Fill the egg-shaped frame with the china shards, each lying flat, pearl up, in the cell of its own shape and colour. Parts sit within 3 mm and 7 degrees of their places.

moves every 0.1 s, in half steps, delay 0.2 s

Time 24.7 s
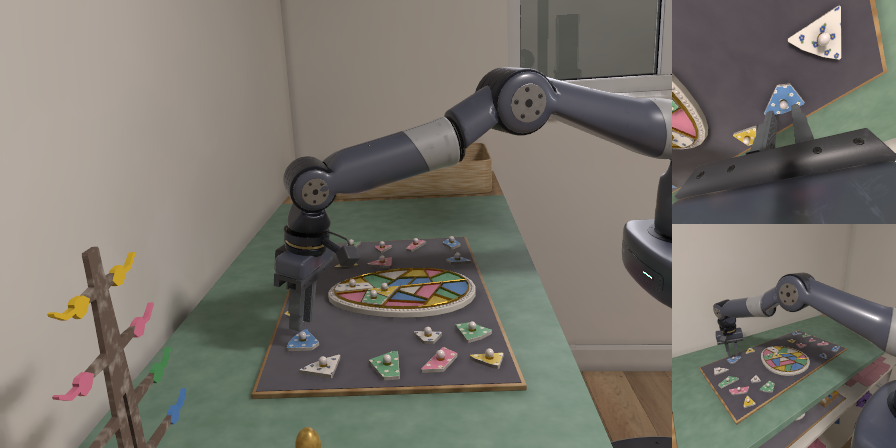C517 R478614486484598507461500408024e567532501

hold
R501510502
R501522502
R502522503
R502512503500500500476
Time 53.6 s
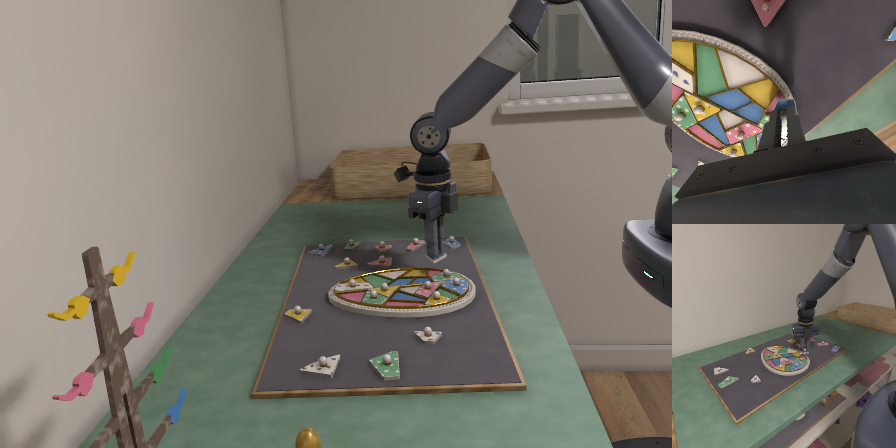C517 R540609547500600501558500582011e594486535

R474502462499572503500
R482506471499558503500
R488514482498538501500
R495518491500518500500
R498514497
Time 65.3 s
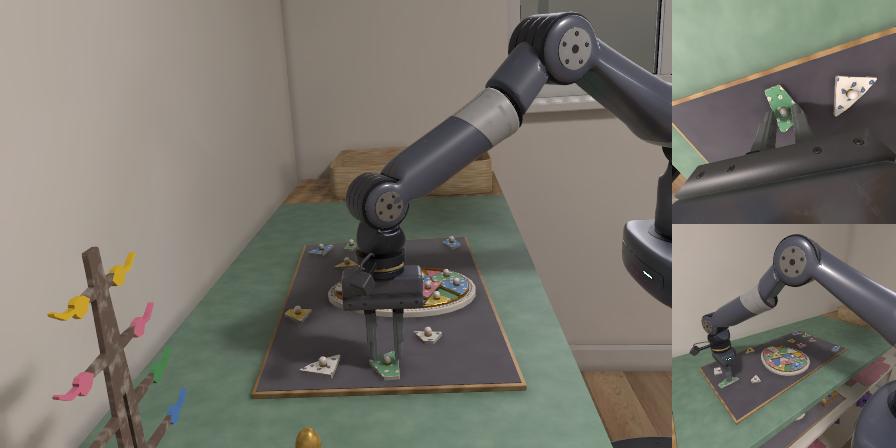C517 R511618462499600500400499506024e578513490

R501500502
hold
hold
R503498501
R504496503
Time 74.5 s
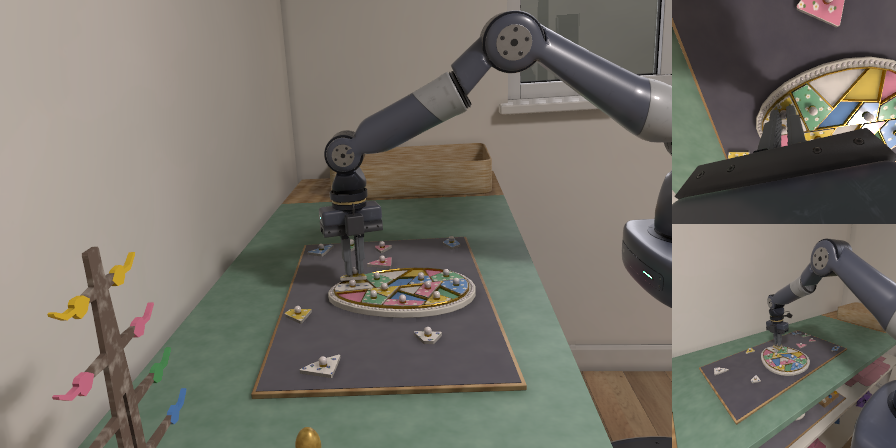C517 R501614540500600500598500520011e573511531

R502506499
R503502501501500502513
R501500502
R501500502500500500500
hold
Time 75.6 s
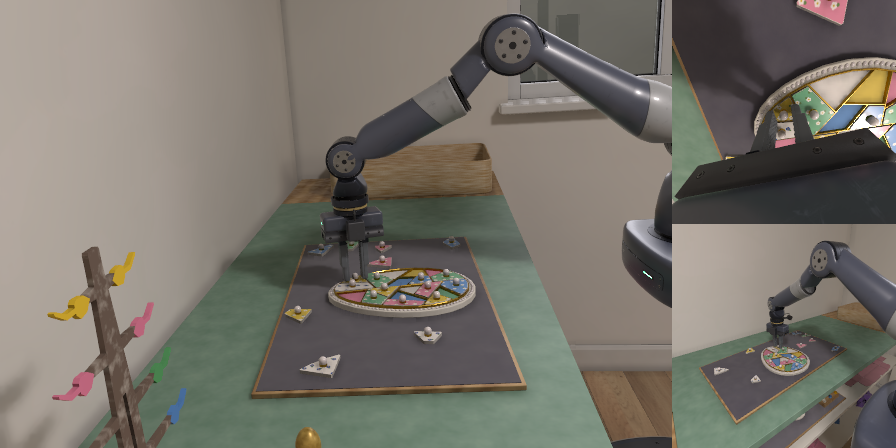C517 R501615540499600501598500520024e573512531

R520490539500510500500
R532494565500516500500
R541498587500520500500
R549500601500524500500
R546500591500522500500
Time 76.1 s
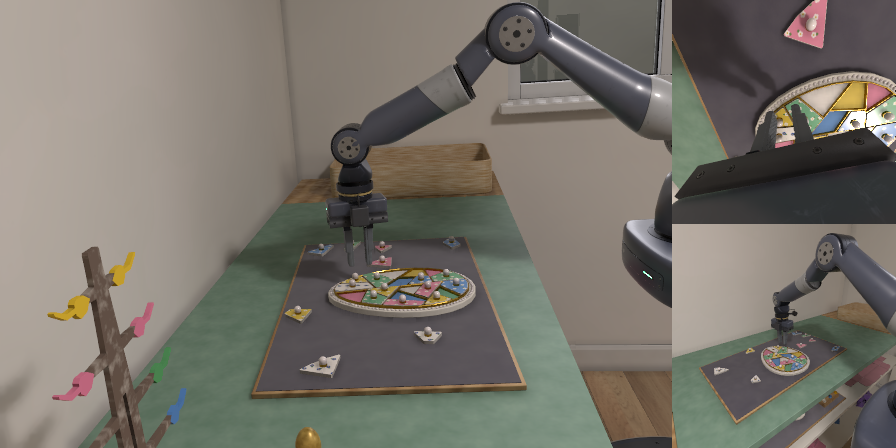C517 R504611548499600501599501513024e576507535

R536502574500518500500
R525506548500512500500
R514512524500506500500
R505514509
R501510502
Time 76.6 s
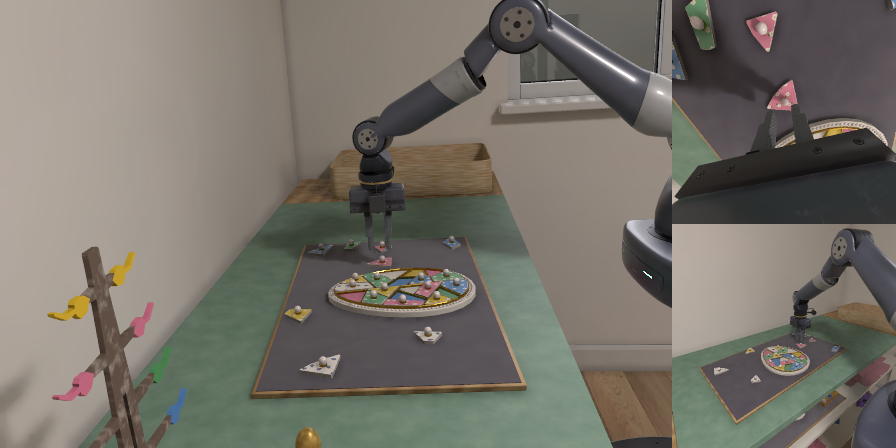C517 R515612570499600500600501495024e581504547

R502504499
hold
hold
hold
R502512499
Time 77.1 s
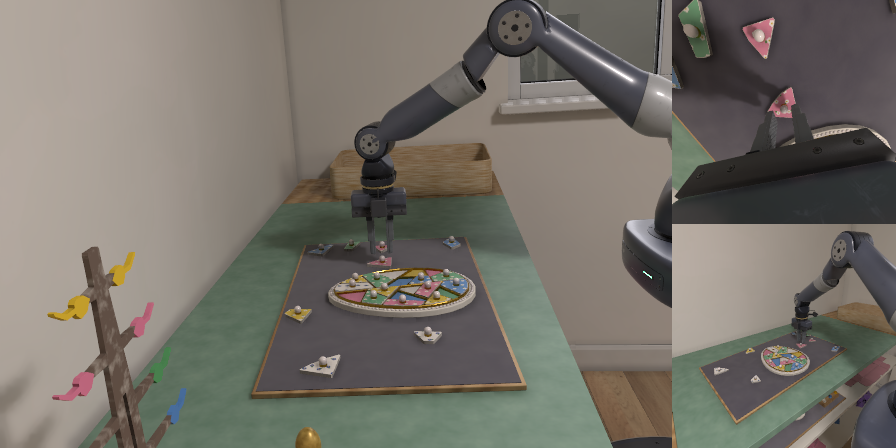C517 R515614571499600500600501495024e580506548

R502524499
R502522499
R500510500500502500476
R503504501
hold
hold
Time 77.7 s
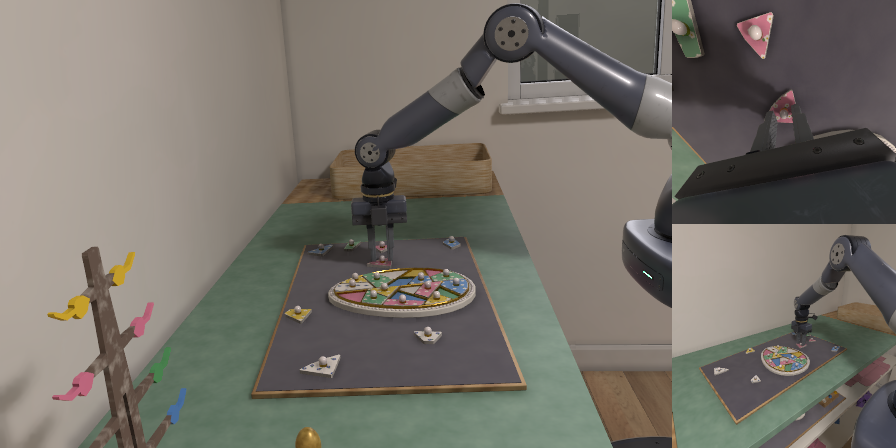C517 R515619571500600500600500494019e579508548

hold
hold
R502496499500498500500
R500480496500494500500
R498462488500486500500
R490454466500466500500
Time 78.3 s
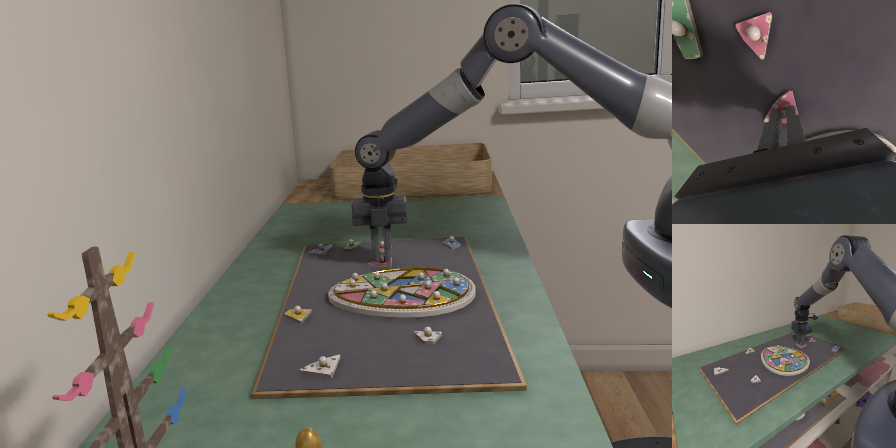C517 R515619571500600500600500494011e579508548

R483458445500444500500
R476472424501422502500
R472484408500404500500
R469496403500398500500
R468498401500396500500
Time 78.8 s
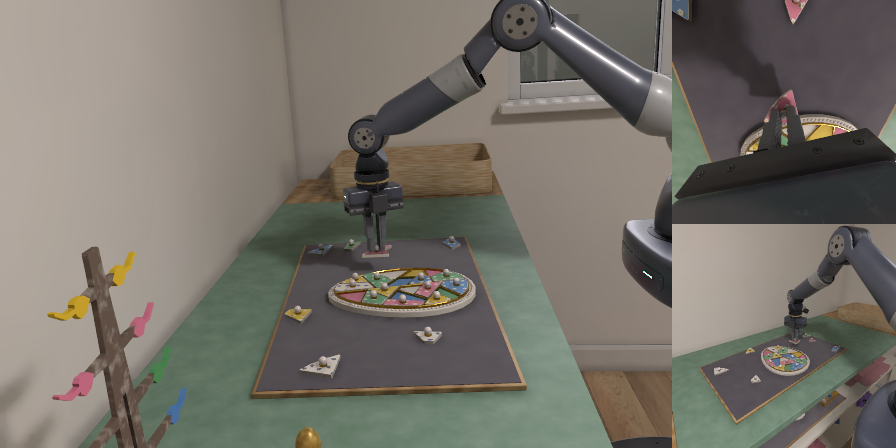C517 R511609559499600501593501536011e580503541

R471498402500398500500
R472498404498398501500
R474502421498414501500
R481506437500432500500
R489514460500456500500
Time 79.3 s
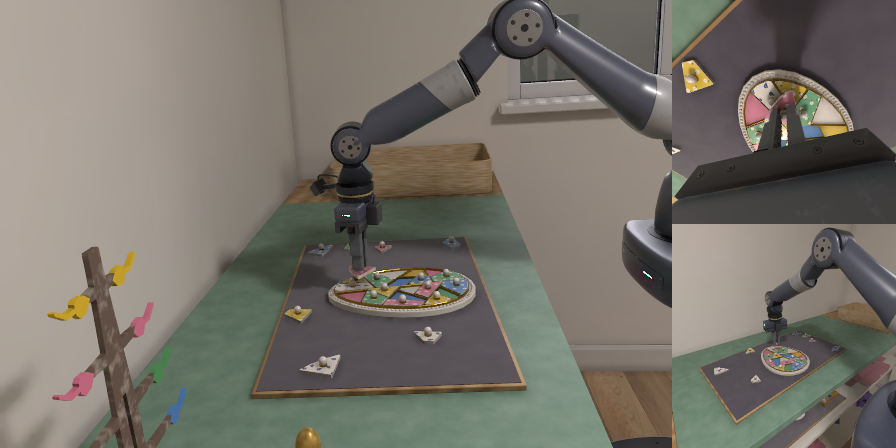C517 R503609532499600501523500597011e576506527

R496520481500478500500
R497516495
R500508500498498501500
hold
hold
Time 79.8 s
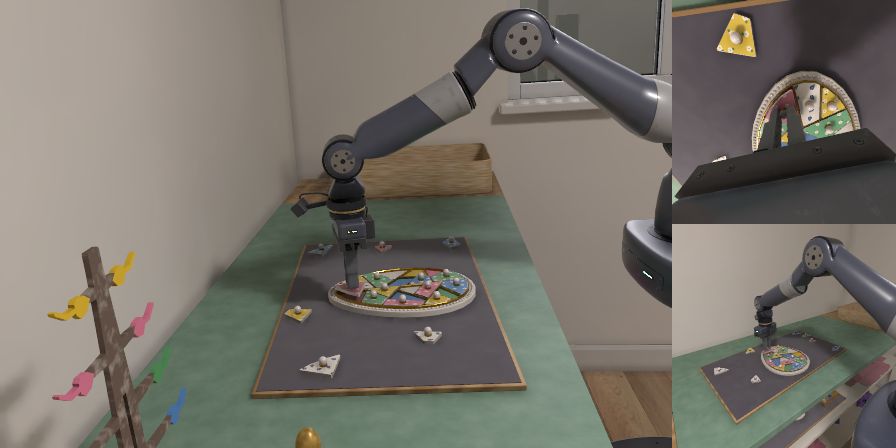C517 R499613523499600501487499599011e573511522

hold
R503504501502502499500
R503508501502504499500
R500510500
R500510500
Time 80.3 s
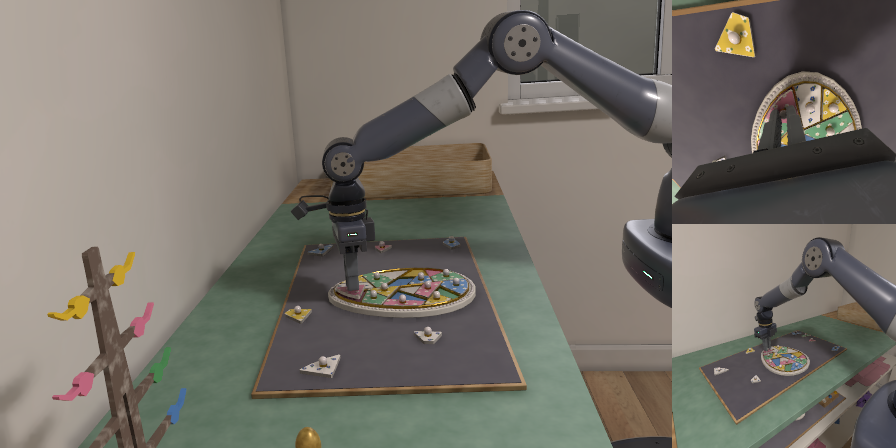C517 R499614523500600501487499599011e573511522

hold
R503502501500500500513
hold
R503500501
hold
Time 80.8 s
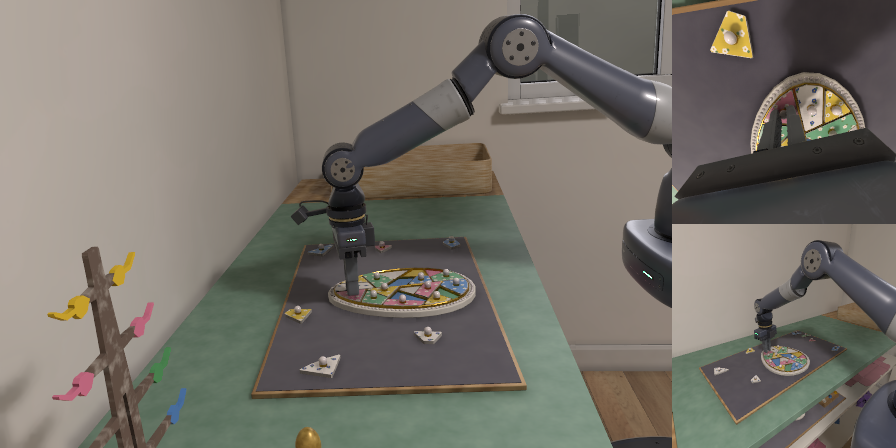C517 R499616523500600501488499599011e572513522

hold
hold
R500486500
R496476500499498503500
R480474493497496504500
R462480485498492505500
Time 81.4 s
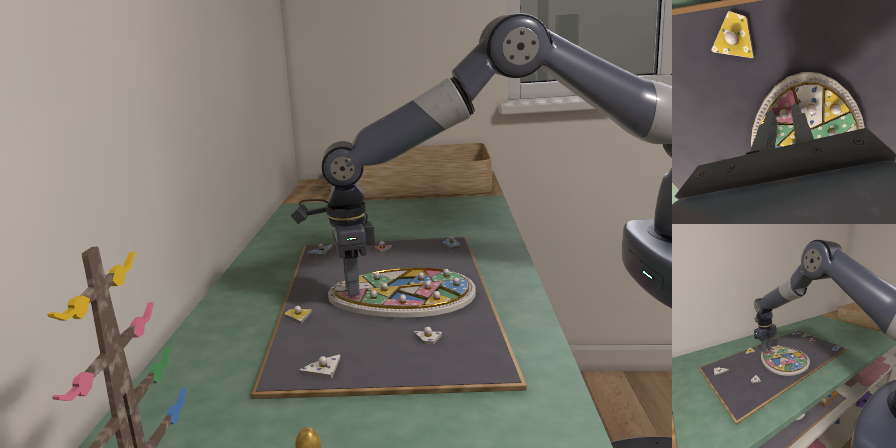C517 R499615522499600501488499599024e572512522

R433488471497486511500
R415494463497482515500
R416498464497484515500
R431500470498486513500
R455508481498490508500
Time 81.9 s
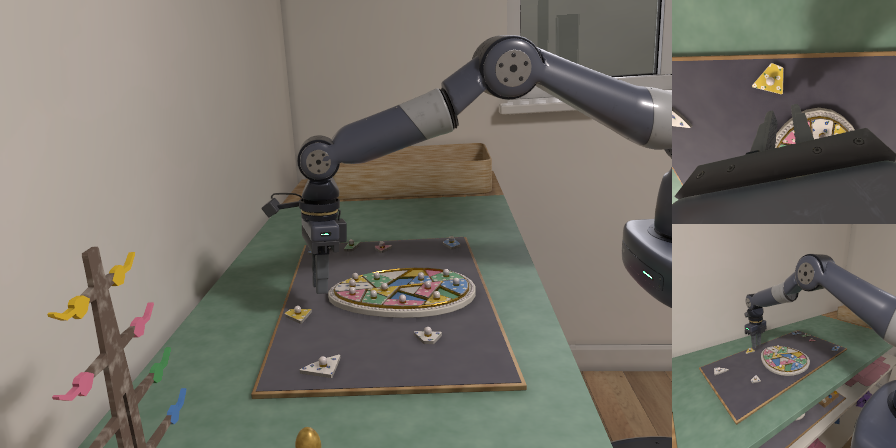C517 R483611516491600498477500597024e568520520

R479514491
R493512499
R500510500501500502500
hold
hold
